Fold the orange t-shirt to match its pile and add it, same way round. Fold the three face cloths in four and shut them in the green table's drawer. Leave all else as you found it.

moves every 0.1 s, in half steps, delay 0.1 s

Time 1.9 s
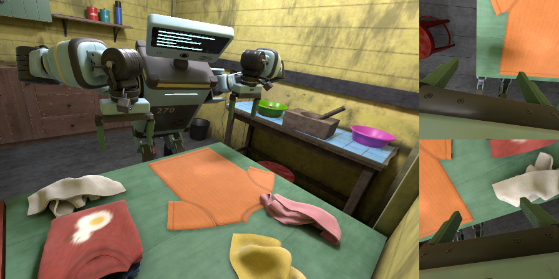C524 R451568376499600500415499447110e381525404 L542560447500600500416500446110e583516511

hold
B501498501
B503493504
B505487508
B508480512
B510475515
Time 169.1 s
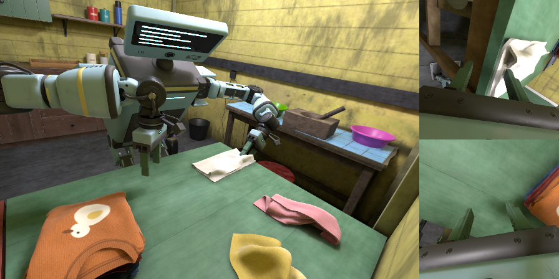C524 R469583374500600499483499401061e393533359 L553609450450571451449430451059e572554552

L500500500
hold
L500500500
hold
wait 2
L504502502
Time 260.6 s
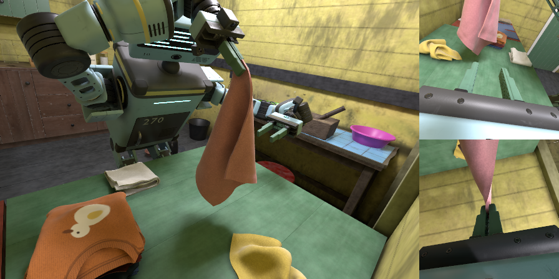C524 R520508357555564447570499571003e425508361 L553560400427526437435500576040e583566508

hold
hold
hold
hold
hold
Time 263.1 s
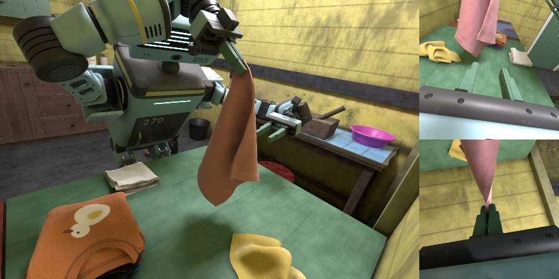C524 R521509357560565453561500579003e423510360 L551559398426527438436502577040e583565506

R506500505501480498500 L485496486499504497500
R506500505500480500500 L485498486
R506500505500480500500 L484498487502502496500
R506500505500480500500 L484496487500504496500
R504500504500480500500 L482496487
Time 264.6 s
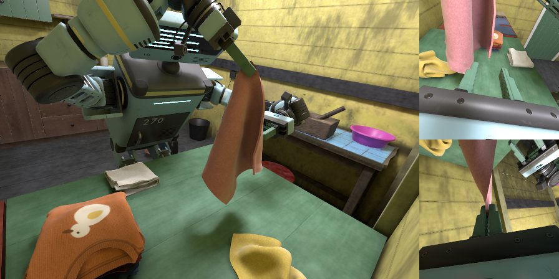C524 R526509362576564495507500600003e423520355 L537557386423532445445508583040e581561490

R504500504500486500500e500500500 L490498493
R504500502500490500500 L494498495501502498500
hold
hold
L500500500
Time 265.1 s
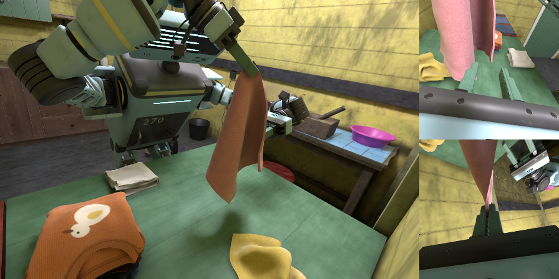C524 R527509362576564501498500600003e423520355 L535556385422534447446508584040e580561488

hold
hold
hold
hold
hold
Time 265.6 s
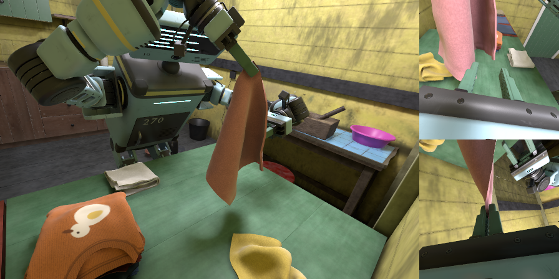C524 R527509362576564501499500600003e423520355 L535556385423534447446508584040e580561488

hold
hold
hold
hold
hold
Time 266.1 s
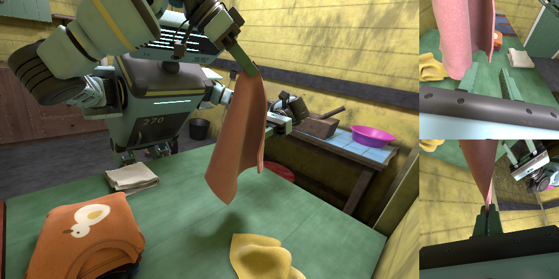C524 R527509362576564501499500600003e423520355 L535556385422534447446508584040e580561488

hold
hold
hold
hold
hold
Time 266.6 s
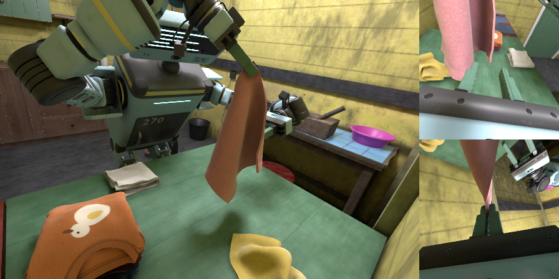C524 R527509362576564501499500600003e423520355 L535556385423534447446508584040e580561488

hold
hold
hold
hold
hold
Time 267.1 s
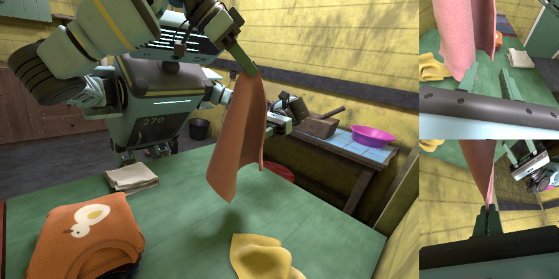C524 R527509362576564501499500600003e423520355 L535556385423534447446508584040e580561488

hold
hold
hold
hold
hold
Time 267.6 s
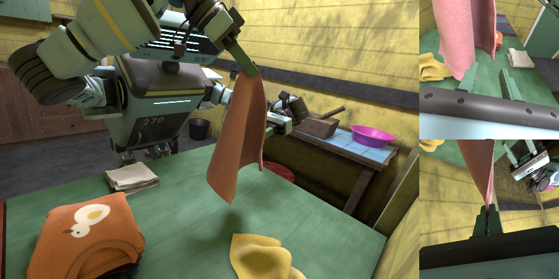C524 R527509362576564501499500600003e423520355 L535556385423534447446508584040e580561488

hold
hold
hold
hold
hold
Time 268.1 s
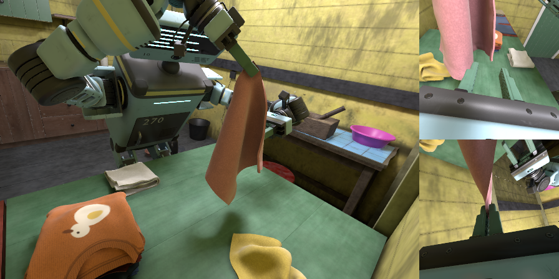C524 R527509362576564501499500600003e423520355 L535556385422534447446508584040e580561488

hold
hold
hold
hold
hold
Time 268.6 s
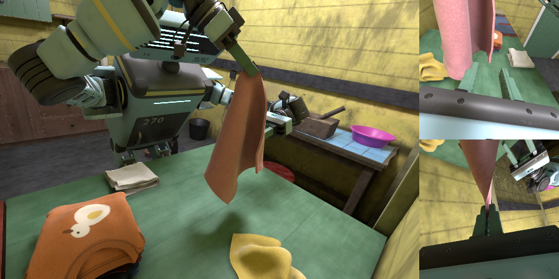C524 R527509362576564501499500600003e423520355 L535556385422534447446508584040e580561488

hold
hold
hold
hold
hold
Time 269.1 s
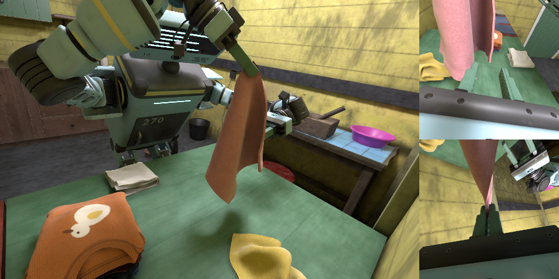C524 R527509362576564501499500600003e423520355 L535556385422534447446508584040e580561488

hold
hold
hold
hold
hold
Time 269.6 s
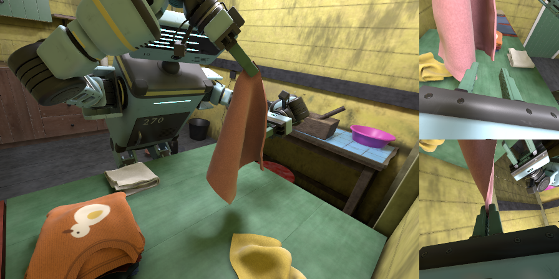C524 R527509362576564501499500600003e423520355 L535556385422534447446508584040e580561488

hold
hold
hold
hold
hold
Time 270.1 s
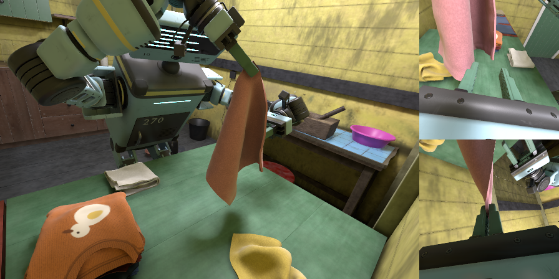C524 R527509362576564501499500600003e423520355 L535556385422534447446508584040e580561488

hold
hold
hold
hold
hold
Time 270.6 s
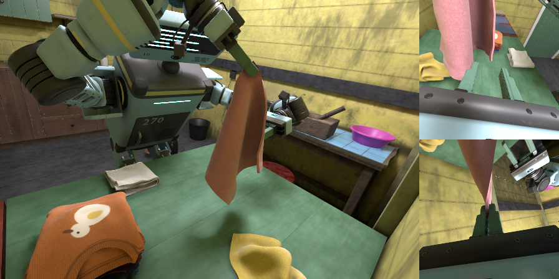C524 R527509362576564501499500600003e423520355 L535556385423534447446508584040e580561488

hold
hold
hold
hold
hold
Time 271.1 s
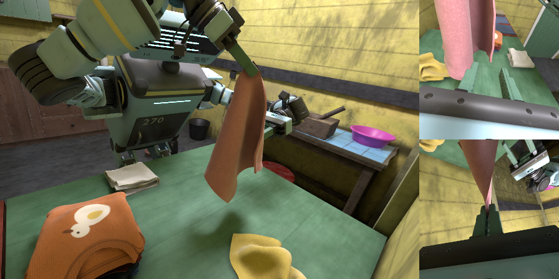C524 R527509362576564501499500600003e423520355 L535556385422534447446508584040e580561488

hold
hold
hold
hold
hold
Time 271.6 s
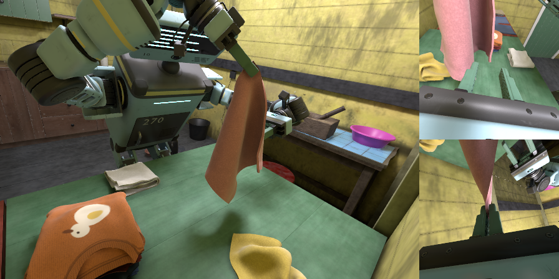C524 R527509362576564501499500600003e423520355 L535556385423534447446508584040e580561488

hold
hold
hold
hold
hold
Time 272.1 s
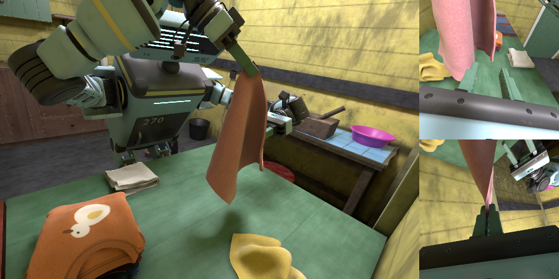C524 R527509362576564501499500600003e423520355 L535556385423534447446508584040e580561488

hold
hold
L498500499
L495500497
L488502496500500500496
L480504495
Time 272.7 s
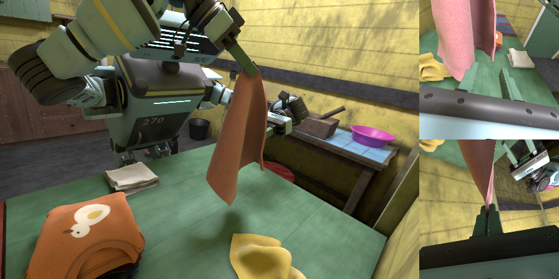C524 R527509362576564501499500600003e423520355 L535556384423534447446508584040e580561487

L474504494500500500497
L471506490
L471508487
L470508485
L471508483500500500496
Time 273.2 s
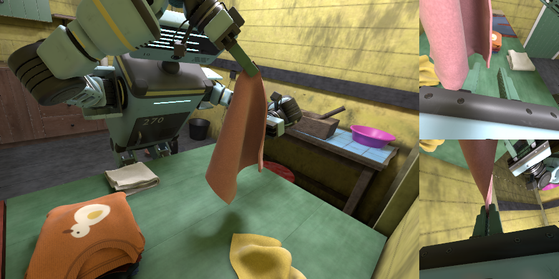C524 R527509362576564501499500600003e423520355 L528558382422534447446508584033e579562485

L469510482
L471510481e493498483
L475508483e495494484
L479506485
L484506487
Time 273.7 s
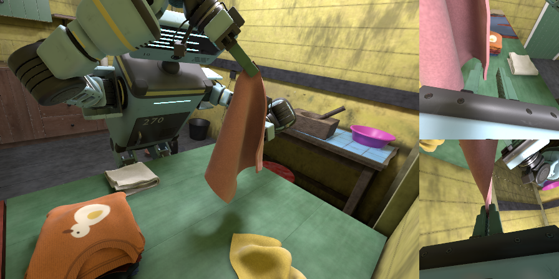C524 R527509362576564501499500600003e424520355 L520560377422534447446508584029e577562480

L488506492
hold
hold
L500500500
L500500500500500500489
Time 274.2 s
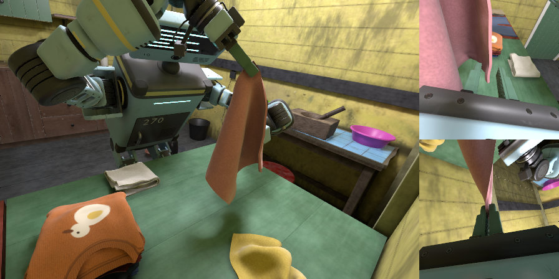C524 R527509362576564501499500600003e424520355 L517561375422534447446508584029e576562478

hold
hold
hold
L500500500500500500491
hold
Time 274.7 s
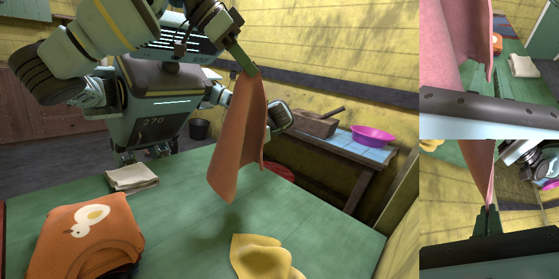C524 R527509362576564501499500600003e424520355 L517561375422534447446508584018e576562478

hold
hold
L500500500500500500495
hold
hold
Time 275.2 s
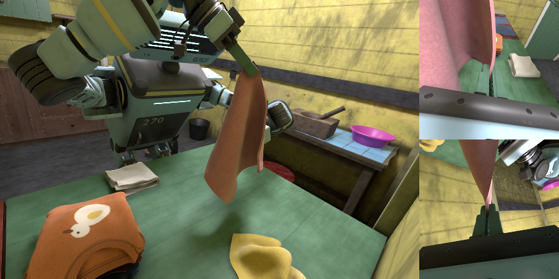C524 R527509362576564501499500600003e424520355 L517561375422534447446508584003e576562478

hold
hold
L500500500500500500490
hold
hold
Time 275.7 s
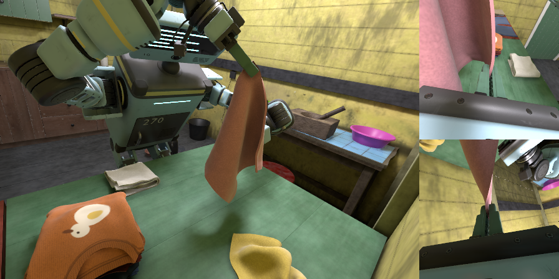C524 R527509362576564501499500600003e424520355 L517561375422534447446509584003e576562478

hold
hold
hold
hold
hold
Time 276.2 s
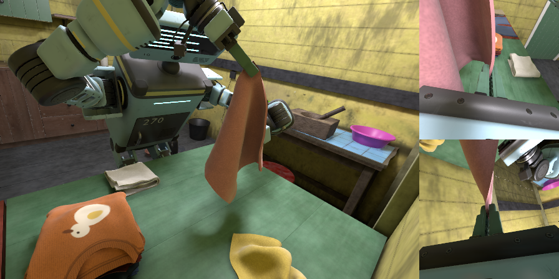C524 R527509362576564501499500600003e424520355 L517561375422534447446508584003e576562478

hold
hold
hold
hold
hold
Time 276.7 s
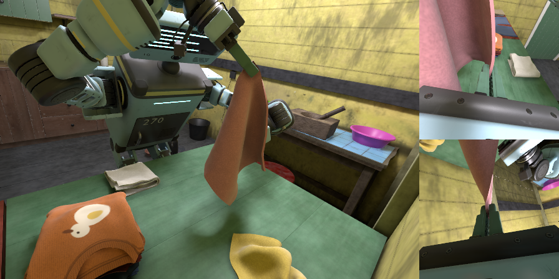C524 R527509362576564501499500600003e424520355 L517561375422534447446508584003e576562478

hold
hold
hold
hold
hold
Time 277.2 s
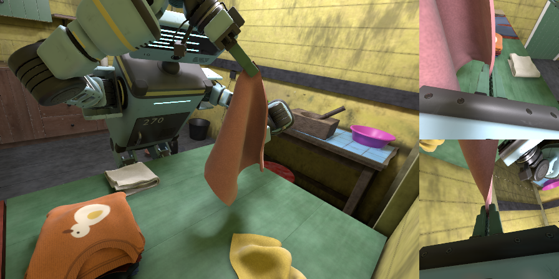C524 R527509362576564501499500600003e424520355 L517561375422534447446509584003e576562478

hold
hold
hold
hold
hold
